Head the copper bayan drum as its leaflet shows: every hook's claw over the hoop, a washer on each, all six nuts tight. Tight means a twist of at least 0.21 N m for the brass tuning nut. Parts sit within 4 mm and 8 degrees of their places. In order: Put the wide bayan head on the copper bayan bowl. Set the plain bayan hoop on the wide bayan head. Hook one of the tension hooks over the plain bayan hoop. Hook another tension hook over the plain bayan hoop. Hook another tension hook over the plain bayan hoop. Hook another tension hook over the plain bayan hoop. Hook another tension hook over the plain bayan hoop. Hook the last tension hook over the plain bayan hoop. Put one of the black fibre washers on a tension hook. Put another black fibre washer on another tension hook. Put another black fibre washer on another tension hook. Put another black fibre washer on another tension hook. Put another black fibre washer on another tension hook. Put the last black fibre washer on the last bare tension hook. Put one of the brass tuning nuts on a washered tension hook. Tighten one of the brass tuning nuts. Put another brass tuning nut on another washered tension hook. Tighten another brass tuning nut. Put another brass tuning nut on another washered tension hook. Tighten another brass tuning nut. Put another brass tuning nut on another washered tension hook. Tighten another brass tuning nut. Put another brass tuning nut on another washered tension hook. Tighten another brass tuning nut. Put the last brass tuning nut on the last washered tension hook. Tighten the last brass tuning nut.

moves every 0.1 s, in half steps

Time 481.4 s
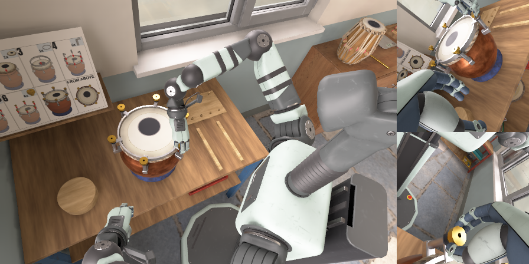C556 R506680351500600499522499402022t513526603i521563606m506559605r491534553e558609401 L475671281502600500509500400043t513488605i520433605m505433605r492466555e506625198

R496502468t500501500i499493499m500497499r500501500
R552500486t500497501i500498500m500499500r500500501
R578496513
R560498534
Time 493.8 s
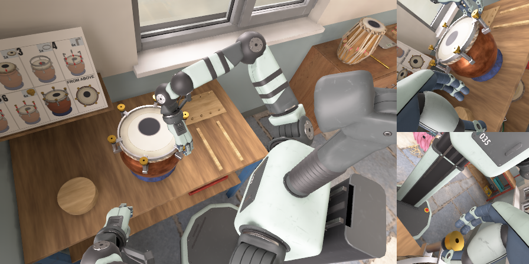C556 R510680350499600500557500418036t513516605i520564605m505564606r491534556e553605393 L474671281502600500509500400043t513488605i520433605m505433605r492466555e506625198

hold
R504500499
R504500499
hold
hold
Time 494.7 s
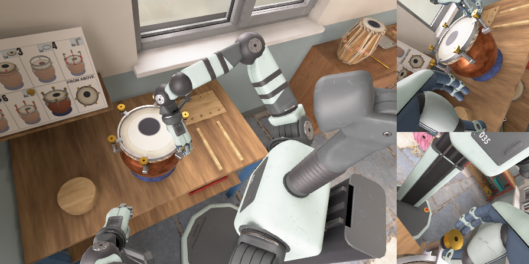C556 R509680350500600500557500418031t513518605i520561605m505561606r491534556e552605392 L474671281502600500509500400043t513488605i520433605m505433605r492466555e506625198

Rt500505500i500495500m500494500
Rt500502500i500495500m500494500
Rt500499500i500495500m500494500
Ri500494500m500494500
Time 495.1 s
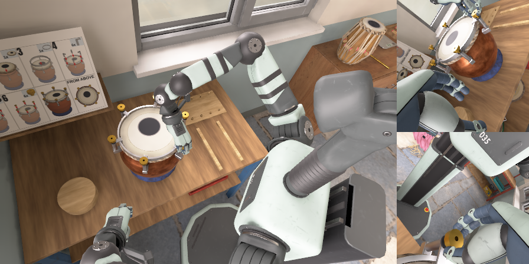C556 R509681350500600500557500418023t513520605i520556606m505555606r491534556e552605392 L474671281502600500509500400043t513488605i520433605m505433605r492466555e506625198

R502500501t501512497i499495499m500495498r500500499
Rt502525492i498491497m499491495r500500497
Rt504533486i498487494m499487492
Rt504531487i498486494m499487493
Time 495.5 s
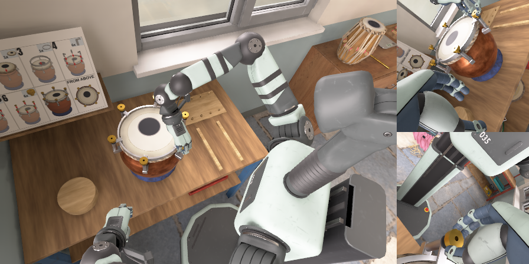C556 R509681350500600500557500417019t512523604i520555605m505554605r491534553e552605392 L474671281502600500509500400043t513488605i520433605m505433605r492466555e506625198

Ri498484494m500485493r500500498
R504498501500502500500r500500498
R504498501500512500500r500500498
R504498501500522500500
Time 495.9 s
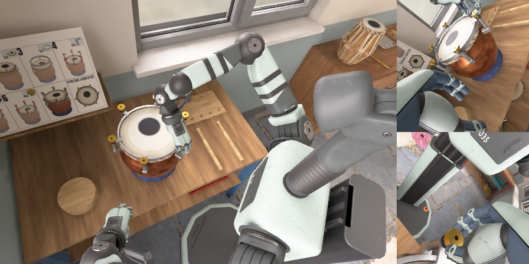C556 R509681350500600500553500415018t512523604i521555605m507554605r491534551e553605394 L474671281502600501509500400043t513488605i520433605m505433605r492466555e506625198

R505498503501528502500r500500498
R504498501501532502500e517524535
R502498501500532500500
R502498501500528500500t509530488r500501498
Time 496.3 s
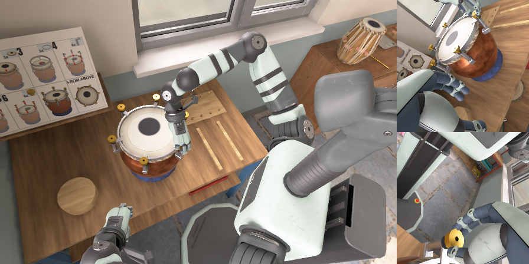C556 R509681350499600500533500406018t508524604i521554605m507554605r491534549e557610401 L474671281502600500509500400043t513488605i520433605m505433605r492466555e506625198

R502498499500524500500
R502498501500520500500t511530487m497483492
R501498502501518502500
R502498501501516502500t512530487r500501499
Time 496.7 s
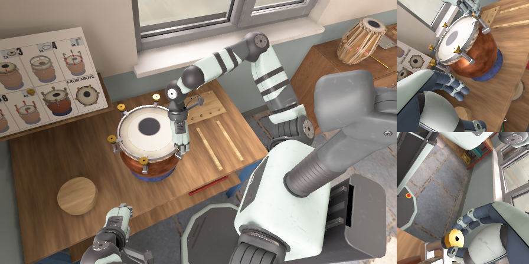C556 R509681350499600501518501402018t509524604i521554605m505554605r491535548e561612405 L474671281502600500509500400043t513488605i520433605m505433605r492466555e506625198

R502498501498512501500
R502498499500508500500
R502498499500506500500
R502498501500506500500t512531487m500485493r500501500
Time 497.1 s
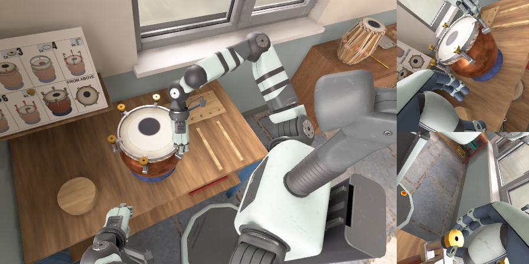C556 R509681350499600500512500401018t510523604i521554605m505553605r491536547e562613406 L474671281502600500509500400043t513488605i520433605m505433605r492466555e506625198

R502498501500506500500
R502498501500508500500
hold
R504498501501506502500
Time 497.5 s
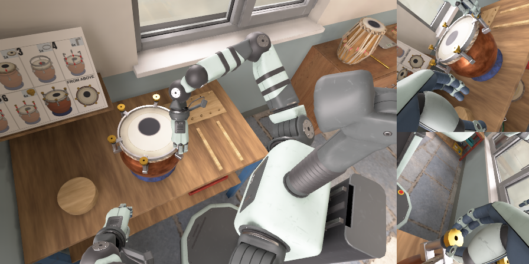C556 R509681350500600500508500400018t511523604i521554605m506553605r491536547e563613407 L474671281502600500509500400043t513488605i520433605m505433605r492466555e506625198

R504498501501508502500
R504498501500506500500
R504498501500506500500
R504498501500508500500t512531486i496484494
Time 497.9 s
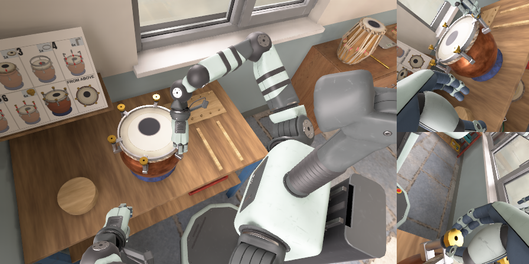C556 R509681350499600501504501400018t511523604i521554605m506553605r491536547e564613408 L474671281502600500509500400043t513488605i520433605m505433605r492466555e506625198

R504498501500512500500
R504498501500514500500
R504498501498516501500
R504498501498518501500
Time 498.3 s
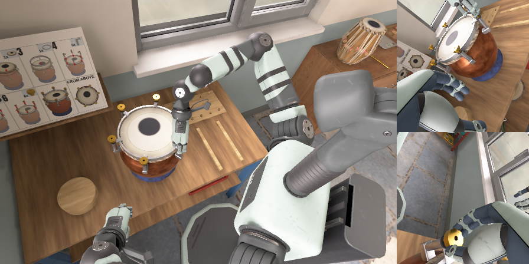C556 R509681350499600500494500400018t512523604i520554605m506553605r491536547e566614409 L474671281502600500509500400043t513488605i520433605m505433605r492466555e506625198

R504498501500518500500
R504498501500518500500
R504498501500518500500e508512508
R504498501500516500500
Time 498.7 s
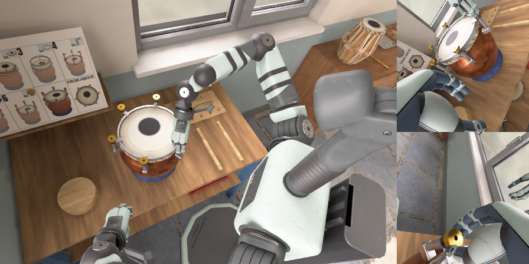C556 R509681350499600500482500402018t511523604i520555605m506553605r491536547e568616411 L474671281502600500509500400043t513488605i520433605m505433605r492467555e506625198

R504498501500512500500
R504498501500510500500t513531486
R504498501500498500500
hold
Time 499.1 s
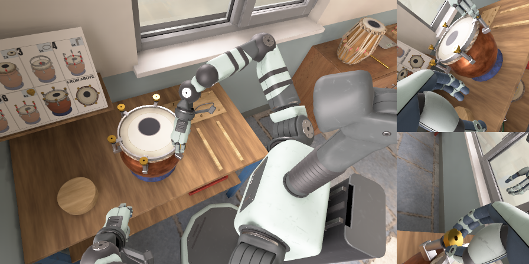C556 R509681350500600500478500402018t512523604i520555605m507553605r491536547e569616411 L474671281502600500509500400043t513488605i520433605m505433605r492466555e506625198

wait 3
Rt508518494i499491497m498491496
Rt501502500i500499500m500499500
Rt500499500i500501500m500501500
hold
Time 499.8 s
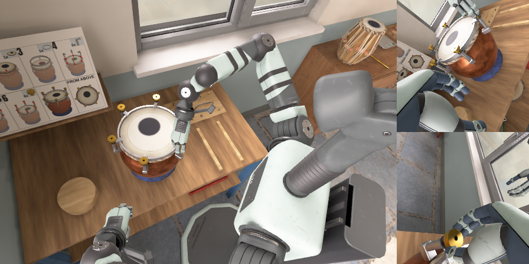C556 R509680350500600500479500402022t511521605i520556606m506555606r491536547e568616411 L474671281502600500509500400043t513488605i520433605m505433605r492466555e506625198

R502500501t501500500i499501500m500500499
Rt501500500m500501500
Rt502496500i500504500m501504500
Rt502492499i500508499m500509499r500499504
Ri500509499m499508499r500498505
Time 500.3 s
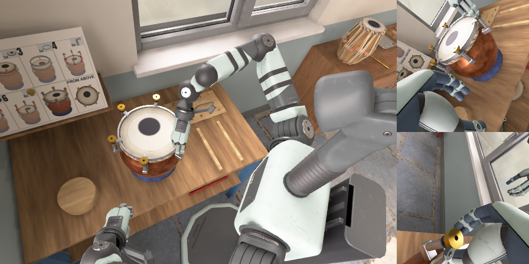C556 R509681350500600500479500402030t512518604i520560605m507559605r491536548e568616411 L474671281502600500509500400043t513488605i520433605m505433605r492466555e506625198

Rt501496500i500505500m499505500r500498506
Rt500500501i500500501r500499505
Ri500498500
R504492499m500499500
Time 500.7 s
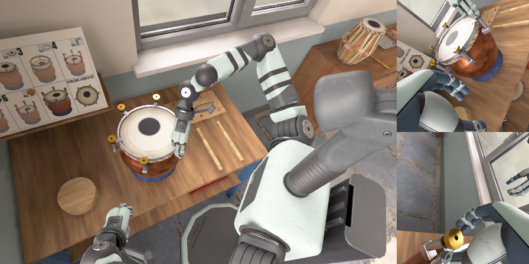C556 R509681350500600500479500402038t513514605i520564606m506564605r491534554e568616411 L474671281502600500509500400043t513488605i520433605m505433605r492466555e506625198

R504476499t500501500
R502456501
R502438501r500499501
R512430513500502500500
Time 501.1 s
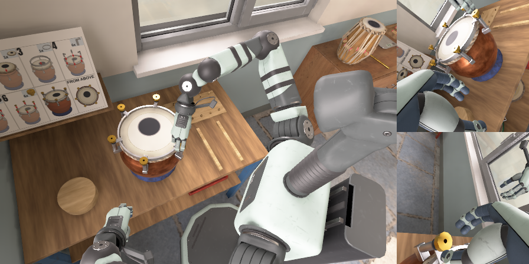C556 R509672351500600500479500402036t513515605i519563605m506564605r491534555e571612410 L474671281502600500509500400043t513488605i520433605m505433605r492466555e506625198

R527430541500510500500
R541440570500516500500
R554460589500520500500e583512526
R558474596500522500500e583524526
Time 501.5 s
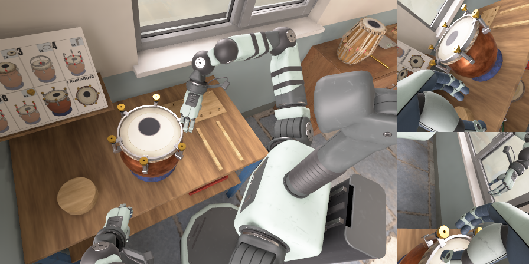C556 R516660364499600500468500405036t513515605i519563605m506564605r491533556e586611414 L474671281502600501509500400043t513488605i520433605m505433605r492466555e506625198

R556478595500522500500
R549480586500520500500
R544482575499518498500
R537484565501516498500
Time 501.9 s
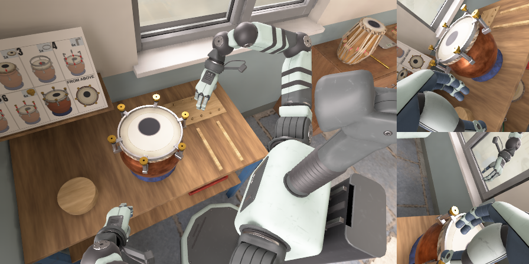C556 R527655383499600499454499411036t513515605i519563605m506564605r491533556e601616417 L474671281502600500509500400043t513488605i520433605m505433605r492466555e506625198

R533488554502514499500
R526490543502510499500
R521490532502508499500
R514494521
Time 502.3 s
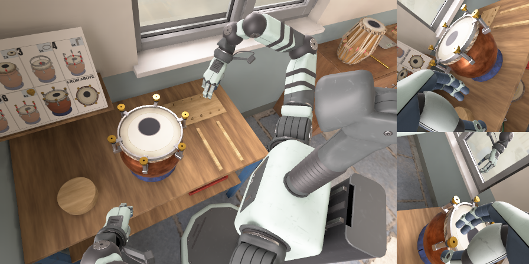C556 R533653393499600500447499415036t513515605i519563605m506564605r491533556e607617417 L474671281502600500509500400043t513488605i520433605m505433605r492466555e506625198

R506498509500502500500
hold
hold
hold
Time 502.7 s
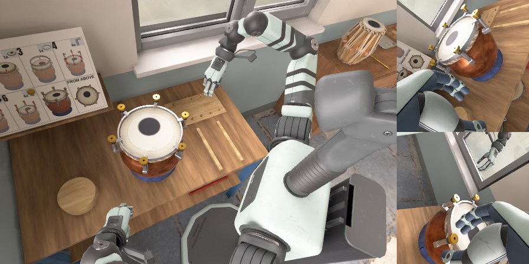C556 R533653394499600500446499416036t513515605i519563605m506564605r491533556e607618417 L474671281502600500509500400043t513488605i520433605m505433605r492466555e506625198

hold
R501498498
hold
hold
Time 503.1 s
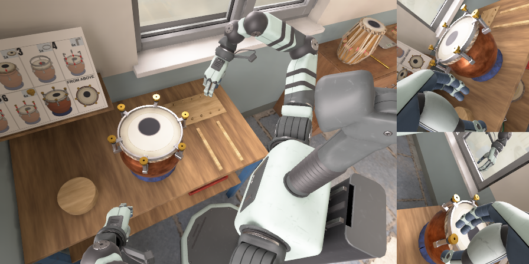C556 R533653394500600500446500416036t513515605i519563605m506564605r491533556e607617417 L474671281502600500509500400043t513488605i520433605m505433605r492466555e506625198

hold
hold
hold
hold
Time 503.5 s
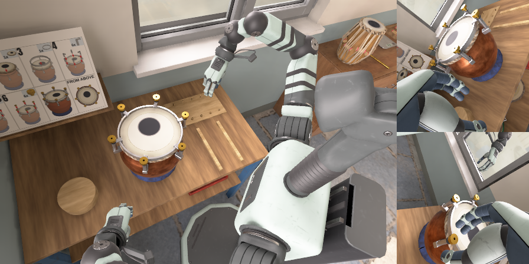C556 R533653394500600500446500416036t513515605i519563605m506564605r491533556e607617417 L474671281502600500509500400043t513488605i520433605m505433605r492467555e506625198

done
